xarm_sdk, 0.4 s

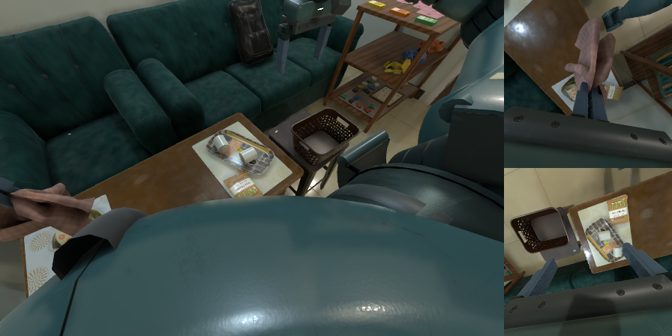R 424 -402 1011, 0 0 -100, 0 100 0, 110. L 382 198 995, -1 1 -100, -77 64 1, 3. Base. Head -33 57. Camera 88 -39 1255, 46 -30 -84, -55 -84 0
right.set_servo_cartesian([424.3, -402.1, 1011.0, 179.9, 0.0, 180.0])
right.set_gripper_position(850)
left.set_servo_cartesian([382.5, 197.6, 995.4, 179.4, 0.0, -130.0])
left.set_gripper_position(27)
base.move(0.0, 0.0, 0.0)
head.move(-33.2, 56.9)

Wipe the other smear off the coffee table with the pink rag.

right.set_servo_cartesian([424.1, -401.6, 1011.4, 180.0, 0.0, 180.0])
left.set_servo_cartesian([382.2, 198.0, 995.5, 179.5, 0.0, -130.1])
left.set_gripper_position(0)
base.move(10.3, -16.8, -8.3)
